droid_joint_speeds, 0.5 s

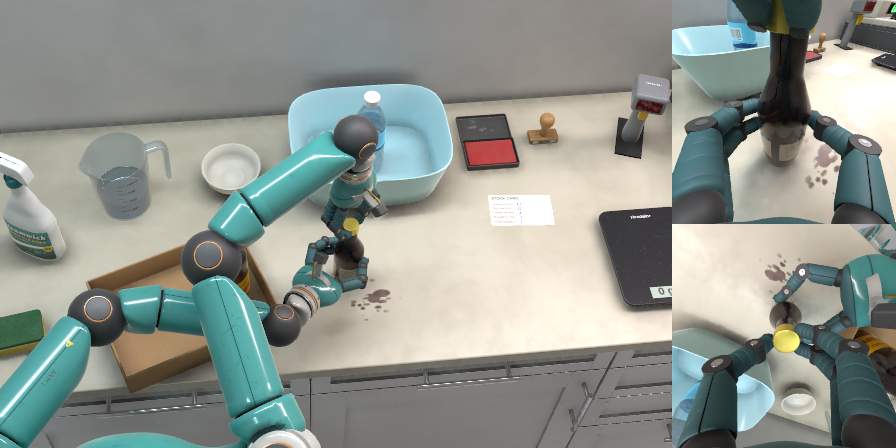R joints 140 9 99 80 71 104 -6, 526 -385 178, 0 0 -100, -56 83 0, 19, tips 0 -18 145, 12 19 146, -12 18 146. L joints 126 -3 -88 69 -157 57 5, 519 -379 85, 75 -58 -31, -61 -79 -1, 47, tips 0 32 145, 12 -32 146, -12 -32 146. Torso joints 399. Camera -491 -222 1630, 57 -8 -82, -10 -99 2

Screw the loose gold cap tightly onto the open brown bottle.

[-0.12, -0.02, -0.18, 0.03, 0.14, 0.13, 1.61, 0.96, 0.000, 0.000, 0.000, 0.000, 0.000, 0.000, 0.000, 0.000, 0.000, 0.00, 0.00, 0.00, 0.00, 0.00, 0.00, 0.00, 0.75, 0.000, 0.000, 0.000, 0.000, 0.000, 0.000, 0.000, 0.000, 0.000, 0.000]
